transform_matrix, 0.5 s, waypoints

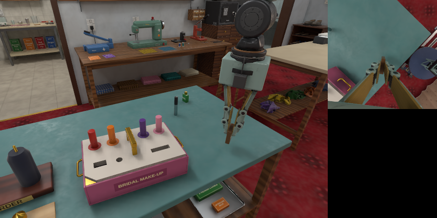R 593 284 93, 1 0 -100, -84 -55 -1, 13. Camera 228 739 478, 76 -41 -50, -47 -88 0
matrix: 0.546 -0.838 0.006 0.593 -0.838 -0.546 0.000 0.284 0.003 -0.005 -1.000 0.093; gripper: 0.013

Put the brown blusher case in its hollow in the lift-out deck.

matrix: 0.095 -0.995 -0.002 0.616 -0.995 -0.095 -0.005 0.465 0.005 0.002 -1.000 0.151; gripper: 0.008
